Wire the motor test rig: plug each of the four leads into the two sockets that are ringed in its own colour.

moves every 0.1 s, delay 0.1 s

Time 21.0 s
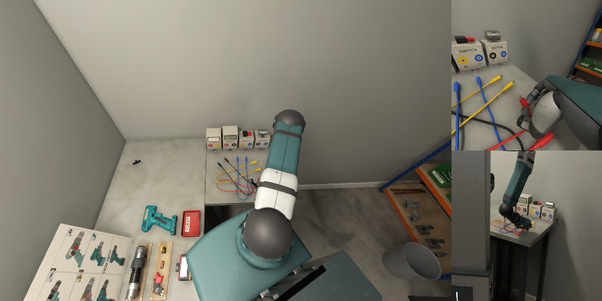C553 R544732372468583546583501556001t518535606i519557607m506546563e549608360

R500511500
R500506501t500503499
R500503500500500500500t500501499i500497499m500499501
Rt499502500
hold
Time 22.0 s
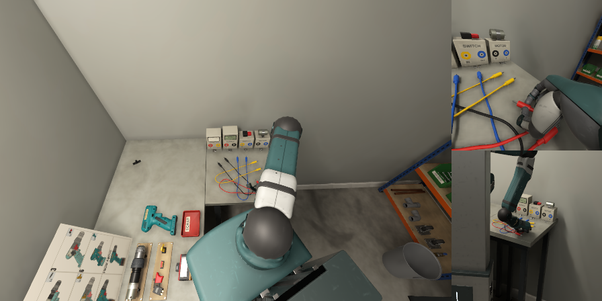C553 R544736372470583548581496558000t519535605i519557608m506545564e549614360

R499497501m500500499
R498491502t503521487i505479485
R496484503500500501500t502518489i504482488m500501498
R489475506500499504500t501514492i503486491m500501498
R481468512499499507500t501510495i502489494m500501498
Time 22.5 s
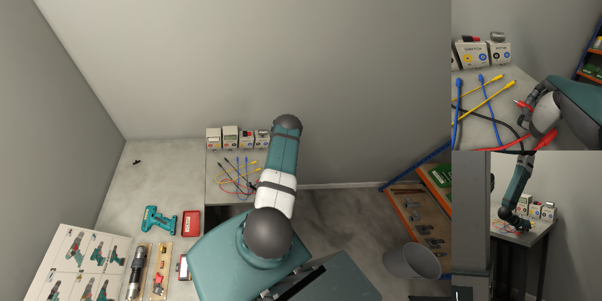C553 R543733372469582548581497558000t518536606i518556608m506545563e548611360

R472467519497499511500i502490494
R465470523496501515500
R459476526495502517500m500500501
R456484527494503518500t501511494i502489493
R454491528492504517500t501510495
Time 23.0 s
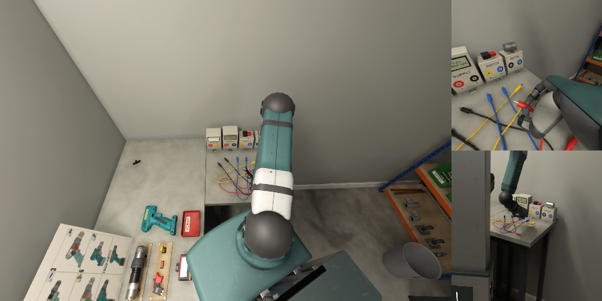C553 R528718382453576544580516557000t517536606i518557608m506546562e534589360

R453496529491506517500t502512494i503488492
R453498529490507516500t502514492i503486490
R452499530490508515500t503517490i504484489m500499500
R452500529489509514500t503519489i504482487
R452501529489510512500t503520487i505480485
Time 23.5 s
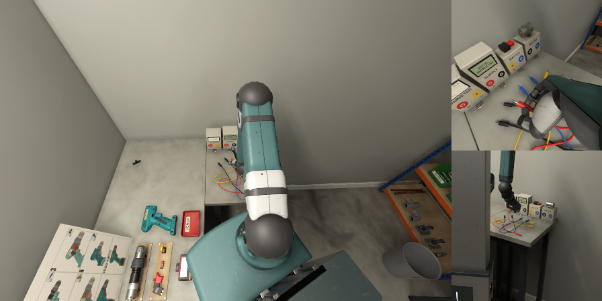C553 R504715396437567539577547543000t517536606i519556608m506546562e515580357

R453502529488511511500t503521486i505479484
R454505528488512510500
R457509526489512508500
R462513524490511506500
R472518519493509504500
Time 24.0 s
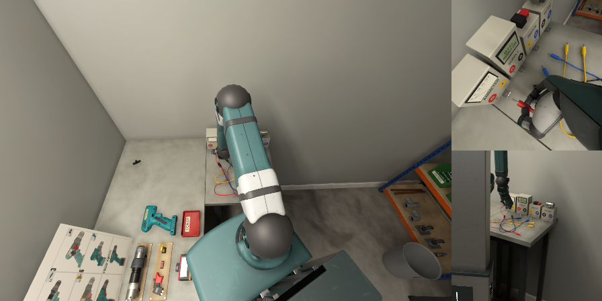C553 R480717411432562540572568517000t517536606i519556608m506545562e501583356

R485521512496505502500
R494519506499502501500
R499514503t503518489i504482487
R500508502t502514492i503486490m500501499
Rt501510495i502489493
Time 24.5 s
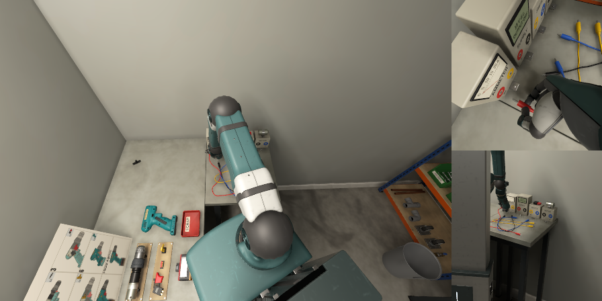C553 R472726417433562541570572506000t517536606i519556608m506545562e496593358

R501501501t502509495i502490493
hold
hold
hold
hold
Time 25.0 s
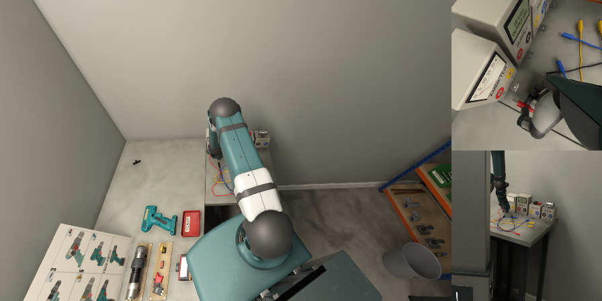C553 R472727417433562541570571506000t518536606i519556608m506546561e496594358

hold
R500499506497499498500t501510495m500499501
R500498513494498497500
R501498517493497496500
R501499515493497496500
R501499509495498498500
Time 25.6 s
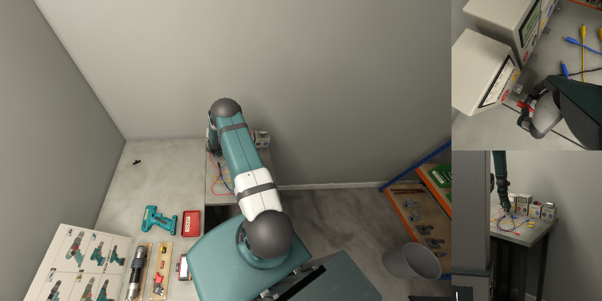C553 R472727421434567536572569503000t518536606i519556608m506545562e497595359

R500499504498499499500
hold
hold
R500500501
R500500503
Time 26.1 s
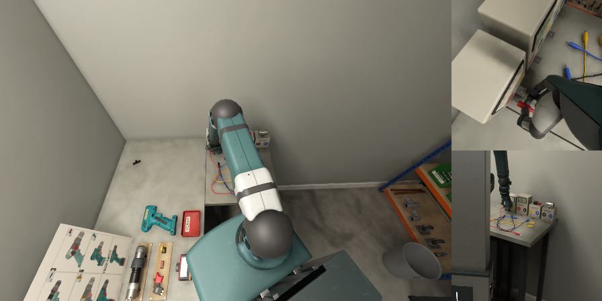C553 R473727424435569531573568502000t518536606i519556608m506545562e498596359

R500500504
R500500503
R500500502
R500500502
R500500503500501500500
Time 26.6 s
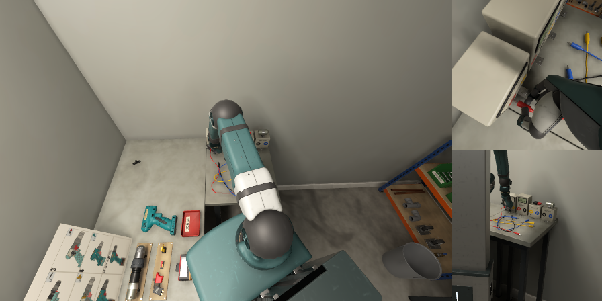C553 R473727425435569531573568502000t518536606i519556608m506545562e498597359

R500500504
hold
Rt502512494i502488492
Rt503514492i503486490
Rt503516491i503483489
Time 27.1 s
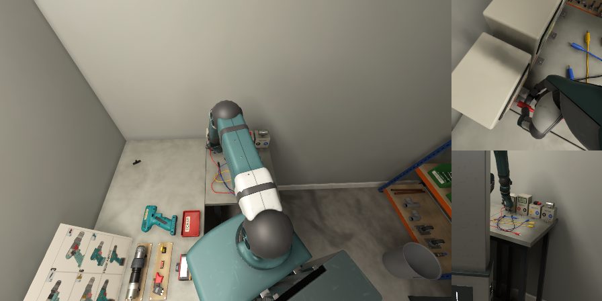C553 R473727426435569532573568501000t517536606i520557608m506545562e498598360

Rt503518489i503482487
R499500502t504521486i505480484
R499500504
R499499506
R499499506
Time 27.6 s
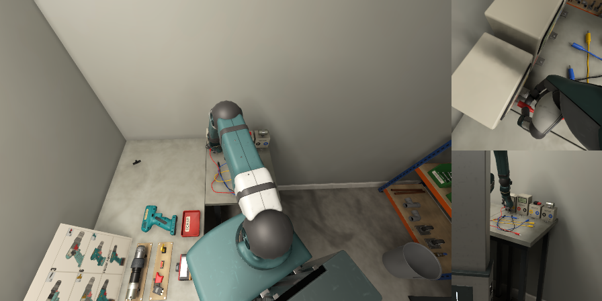C553 R472727427435569532573568501000t517536606i519556608m506545562e498598360

R499499506
R499499507
R499498508
R499498509
R498498510
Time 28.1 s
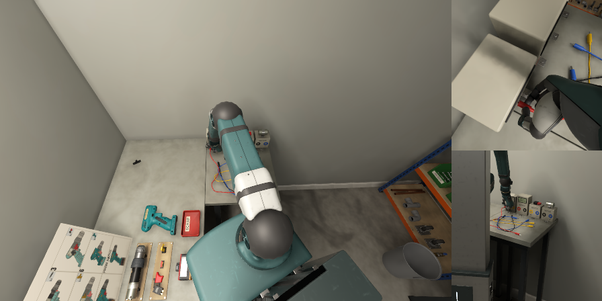C553 R472727428435570531573568501000t517537606i518557608m506545562e498599360

R498498510
hold
hold
R499498506
R500499502
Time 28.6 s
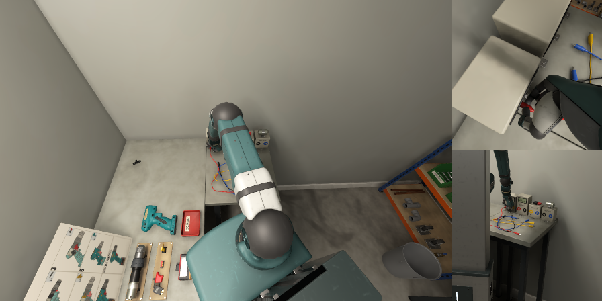C552 R472727429436570531574568500000t516537605i518557608m506545562e498600361

R500499500
R500499498
R501500498
hold
Rt504519488i505481485
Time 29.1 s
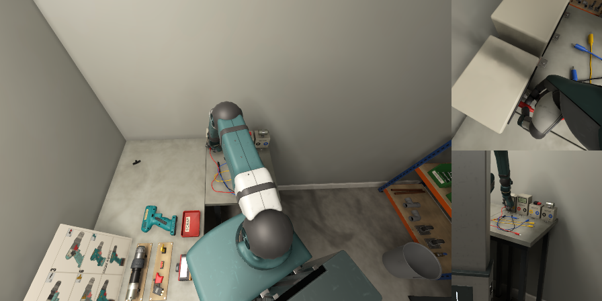C553 R472727428435569532573568501000t517536606i519556608m506545562e498599360

Rt504516491i504484488m500501499
Rt503512494i503487491m500501498
Rt502509496i502490493m500501499
R500499499t503512494i503488492
Rt502509495i502490493m500499501
hold
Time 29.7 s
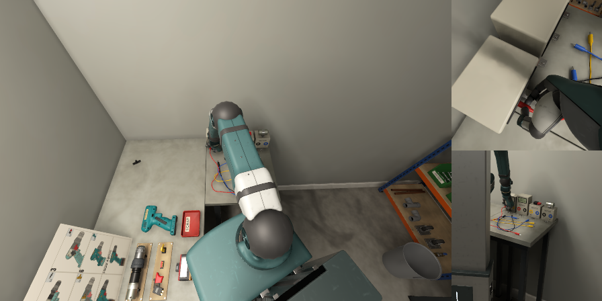C553 R472727428435569532573568501000t518536606i518556608m506546561e498599360

R501500499t502512494i503488492
Rt502514492i503486490m500500501
Rt503516491i504484489
Rt503519489i504482487
Rt501510495i502490494
Rt500499500i500499500
Rt500498500i500502500m500500499
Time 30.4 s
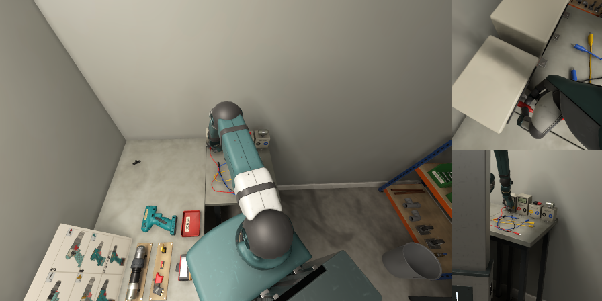C553 R472727428435569532573568501000t518536606i519556608m506545563e498599360

Rt500495501i499504500
Rt500493501i499508499m500499503
Rm500499506
Rt499498500
Rm500500506
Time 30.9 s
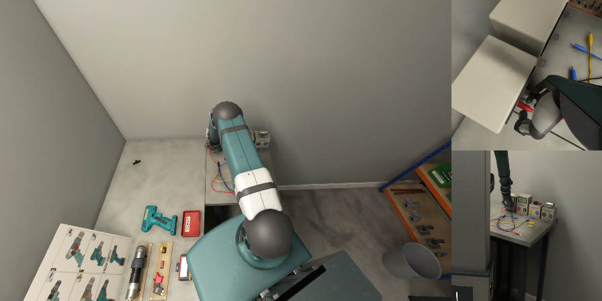C553 R473727428435569532573568501011t518528607i518564607m506544566e498599360

Rt500502499m500500506
Rt500501499m500500505
R501498499m500500503
R503496497500501500500
R507491494m500500501
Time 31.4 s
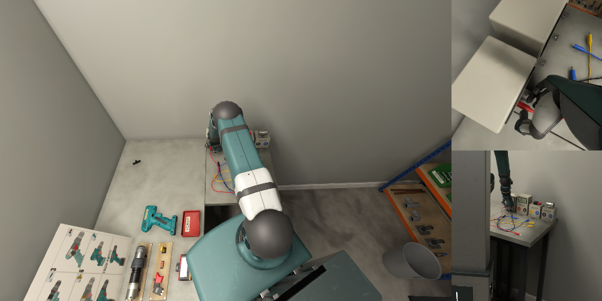C553 R473726428435569532573568501010t518529606i518565607m507544573e498598360

R511484489500502500500
R517478484498503500500
R524477479494506499500
R532481475487511498500
R541488473480516497500
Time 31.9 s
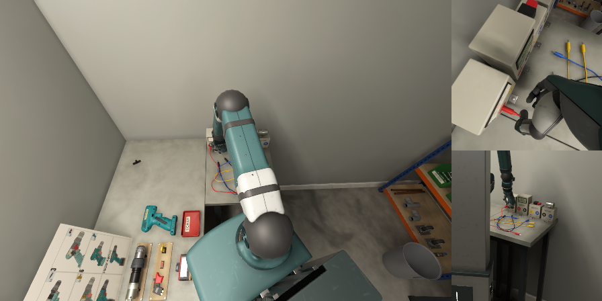C553 R481717420438571533574567492010t518529606i518565607m507544574e502587358

R547494472475520496500
R549497472473522495500
R549499472472523495500
R548500472472523494500
R547502473473523494500
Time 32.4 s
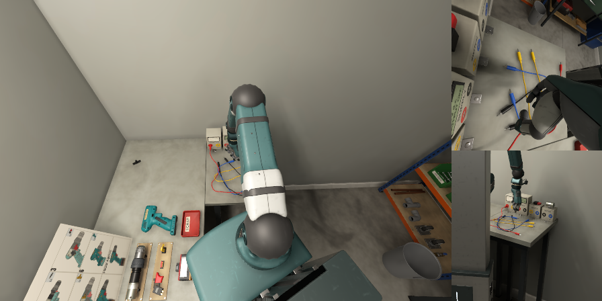C553 R506715405453587518565547441010t518529606i518565607m507544574e513583358

R547504473473523494500
R546512473473522494500
R543522475475521494500
R535528479479517495500
R524525485485512497500
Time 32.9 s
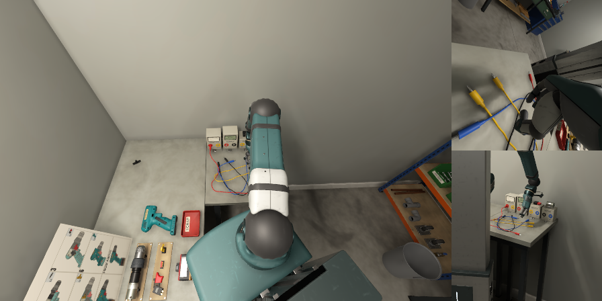C553 R530722391465593492537507407010t518529606i518565607m507544574e528598363

R513517491491507498500
R504508496
hold
hold
R499500501
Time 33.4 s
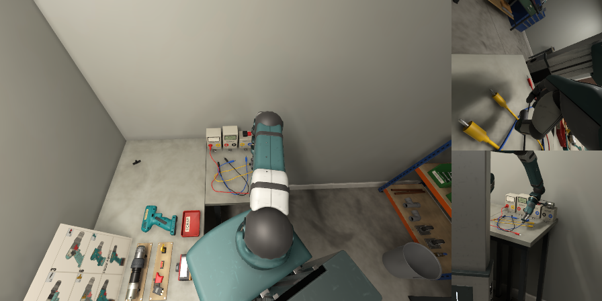C553 R535727387466593485529495405010t518529606i518565607m507544574e533612363

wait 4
R500500501
hold
hold
hold
R506501505500501500500
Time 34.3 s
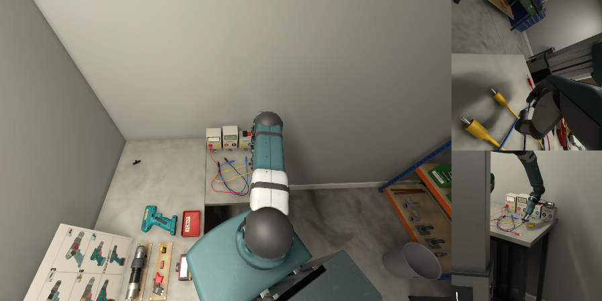C553 R535728388466593485529495405010t518529606i518565607m507544574e533612364

R513503510500503500500
R518509514500504500500
R519513515500504500500
R513516510
R506515505
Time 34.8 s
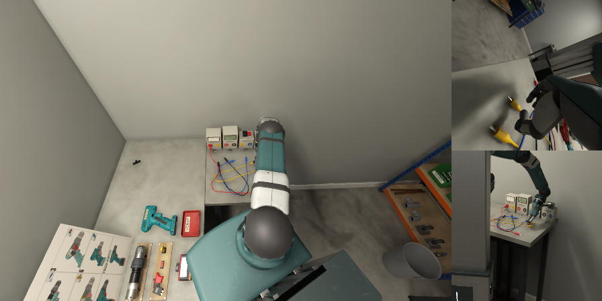C553 R542731393465593487524495403010t518529606i518565607m507544574e537622362

R501513501
R500509500
R500505500
hold
hold
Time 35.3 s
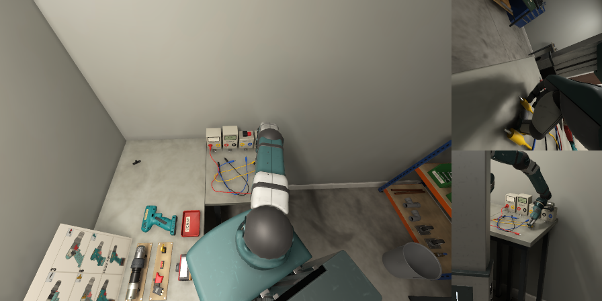C553 R543736394465593487524495403010t517529606i518565607m507544574e538630361

Rt500504501i500496501
hold
Rt500504500i500495500
Ri501495500
R500501500500500500500i501495500
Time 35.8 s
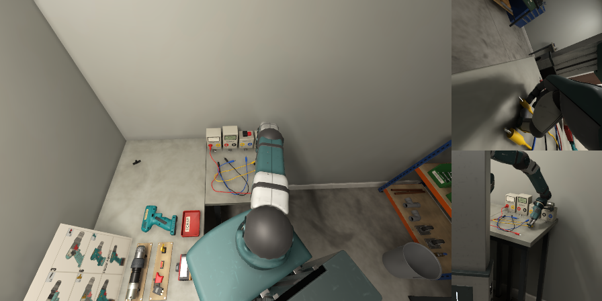C553 R543736394465593487524496403004t517533606i518561608m507544574e538630361

Rt501502500i501495500
Rt501498500i500499500
Rt500501498i500498498m500500498
R500501500t500503498i500497498m500500497
R500498500m500500497
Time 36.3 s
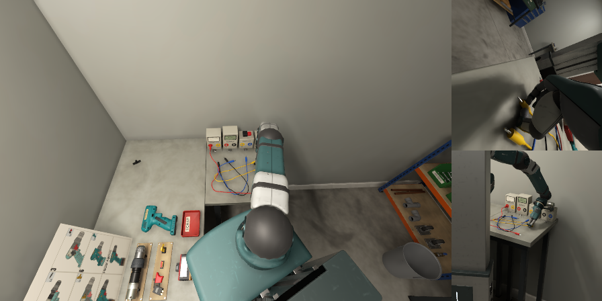C553 R543736394465593487524496403002t518533606i519557607m507544573e538630361

R500494500501500500500m500500497
R500489500504498502500t500501500i500498500m500500497
R500486500509494504500m500500497
R500486500516489507500
R501488499522484508500
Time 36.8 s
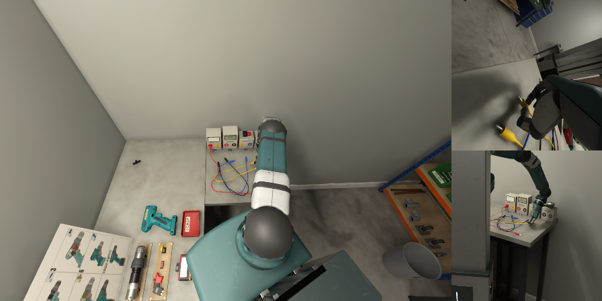C553 R543732394462592493529505405001t518534606i518557608m507544568e538620362

R500490498525481508500i501497498m500500499
R500493498526479506500t500502499m500500498
R500496499526478504500i501496498
R500498499525477502500t500503499m500501497
R500500499524477500500t500504498i500496497
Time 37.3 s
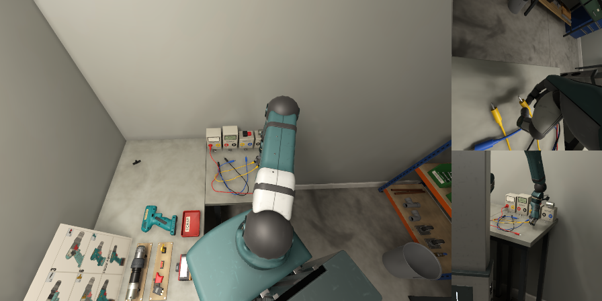C553 R543728395449585517557547432001t518534606i519557608m507544566e540594360

R500501500524476498500m500501498
R500501500524476495500t500505498i501495497
R500500500524476493500m500500499
R501500500523476491500
R501500501522476489500
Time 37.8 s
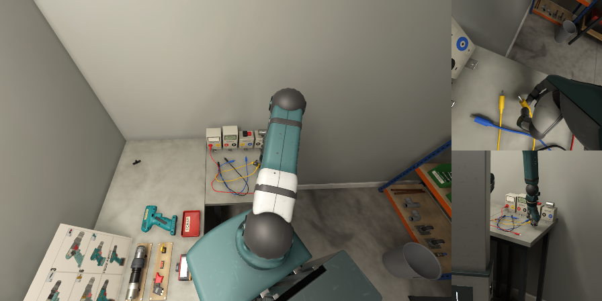C553 R543728395445579528579560486001t518535606i519557608m507545563e541585357

R501501501521477487500
R501502500521478485500
R501503500521478483500
R500504500520479482500
R500505501519481480500
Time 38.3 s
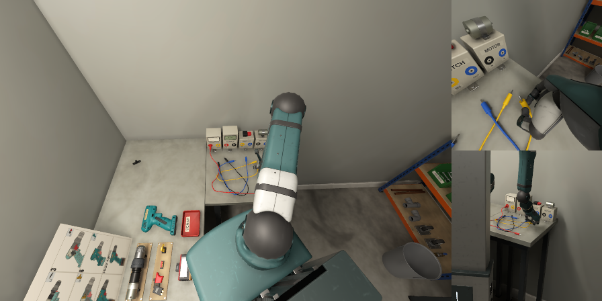C553 R543729395453581536586533539001t518535606i519557608m507545563e543590358

R500507501518483480500
R500510501514487483500
R500512501510491488500
R499513500505496494500
R499512500502499498500
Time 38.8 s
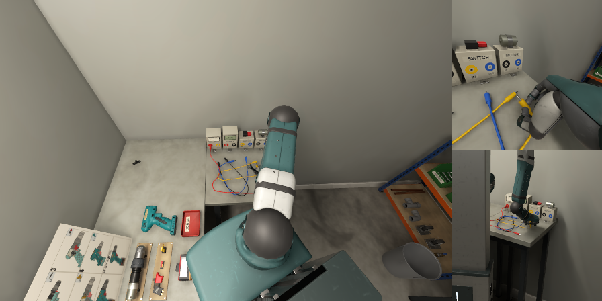C553 R544734396466583545578497563001t518535606i519557607m507545563e544604361

R500508500t500503499i501496498
R500504501t499502500i500497499
Rt499501500m500500502
R500502500500500500500t499502500
Rt499503499i501496498
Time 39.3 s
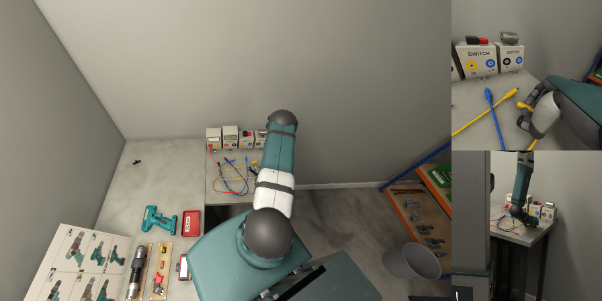C553 R544736396467582546578496563001t518534606i519557608m507545564e544608361

hold
Rt499504498i501495498m500500499
hold
Rt500508497i501493496
Rt501515493i503487492m500500501
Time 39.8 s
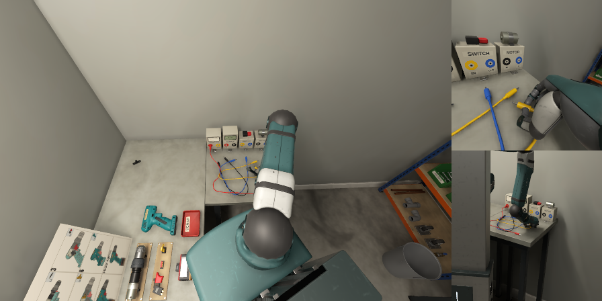C553 R544736396467582546577496563001t518535606i519556608m507545564e544608361

Rt502522487i504480486m500500501
R499498500i505480485m500500499
R499494500t503522486i505479485
R497486501500500501500
R492477503499500503500t502518489i504482487m500500499
